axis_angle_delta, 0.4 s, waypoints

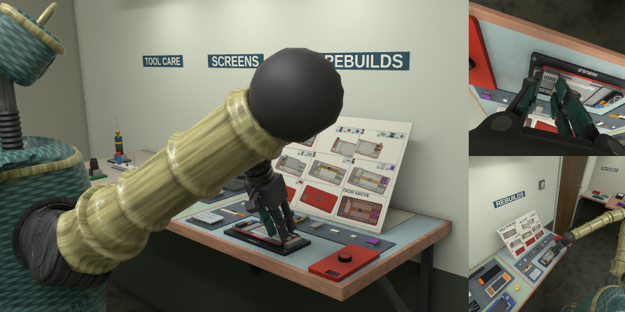R 565 -244 52, 41 3 -91, -7 100 0, 26. Camera -222 -1063 494, 61 76 -23, 77 -63 -4

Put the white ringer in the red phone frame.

position: 0.0 0.0 -0.5; gripper: 2.2
